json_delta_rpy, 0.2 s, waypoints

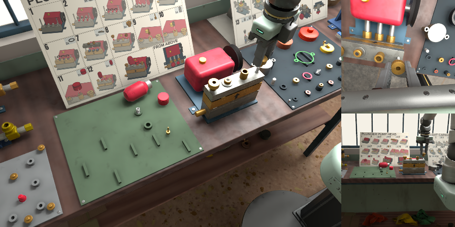R 144 -355 154, 0 0 -100, -96 -26 0, 25. Camera 587 5 621, -28 -53 -80, -89 45 1

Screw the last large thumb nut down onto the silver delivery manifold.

{"arm": {"position": {"x": 0.0, "y": 0.0, "z": -8.0}, "rotation": {"roll": 0.0, "pitch": 0.0, "yaw": -0.4}, "grip": 0.14}}
